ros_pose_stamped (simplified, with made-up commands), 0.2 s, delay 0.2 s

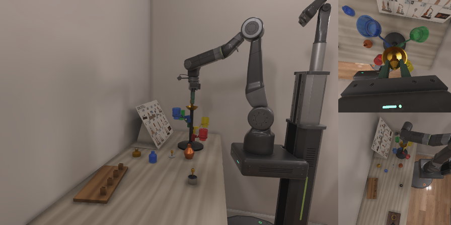R 404 -222 302, 0 0 -100, 6 -100 0, 27. Base. Camera 447 1009 450, 8 -98 -18, -100 -9 2
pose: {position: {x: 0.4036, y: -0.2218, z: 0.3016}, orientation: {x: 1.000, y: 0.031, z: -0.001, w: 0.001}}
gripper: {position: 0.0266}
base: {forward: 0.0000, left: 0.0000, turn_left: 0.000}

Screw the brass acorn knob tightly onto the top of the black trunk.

pose: {position: {x: 0.4049, y: -0.2203, z: 0.3022}, orientation: {x: 0.998, y: -0.064, z: 0.003, w: 0.000}}
gripper: {position: 0.0416}
base: {forward: 0.0001, left: 0.0000, turn_left: 0.000}
